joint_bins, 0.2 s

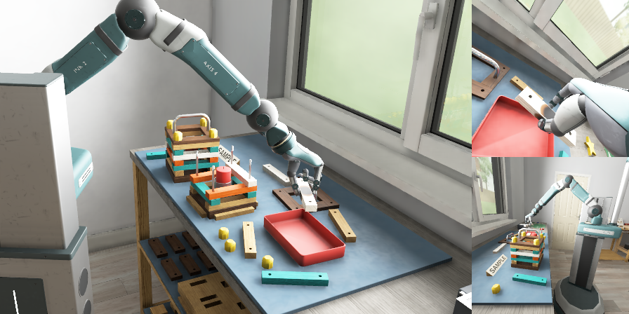R joints 87 41 93 6 -2, 103 -654 156, -2 -5 -100, 8 -100 5, 12, tips 15 27 124, 15 65 125, 7 44 63. Torso joints 663. Base. Camera -1038 -483 714, 92 1 -38, 2 -100 3

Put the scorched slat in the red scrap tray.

128 132 128 124 128 0 128 128 128 128 128 128 128 128 128 128 128 128 128
